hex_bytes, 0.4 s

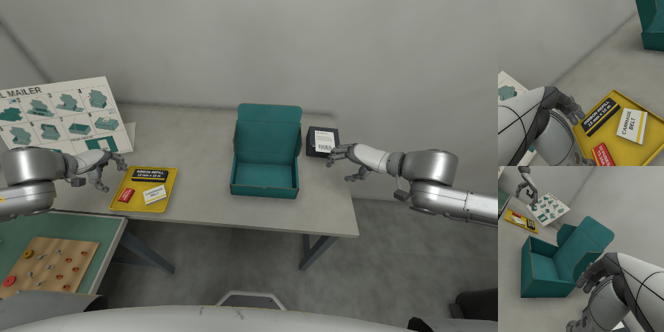R 288 555 393, -25 94 23, -69 -34 64, 54, tips 13 16 134, 25 86 135, 7 86 135, -11 86 132. L -434 577 380, 1 100 1, -22 1 -97, 66, tips 12 -10 134, 26 -92 135, 7 -91 135, -11 -43 71. Base. Head 3 53. Camera 709, 0 80 60, 100 0 0

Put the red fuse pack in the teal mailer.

8018058028008008007B8800800800800800800800800800800800800726837A0D7EC7F97B15EA80080080080080080080080080080080080F800800800800800
